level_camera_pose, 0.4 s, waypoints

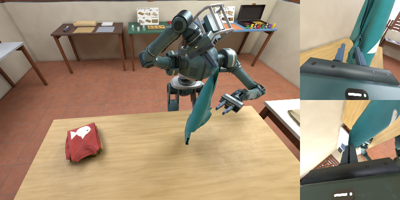R 260 285 500, 68 67 -29, -50 71 49, 3. L 388 557 498, -81 1 -59, -59 0 81, 30. Base. Camera 842, 0 70 72, 100 -1 0
R565571375568567471450571549003 L597639375419501441441500581030 B500500500

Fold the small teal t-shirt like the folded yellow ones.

R565571375568567471450572548003 L595638375423501437437500577030
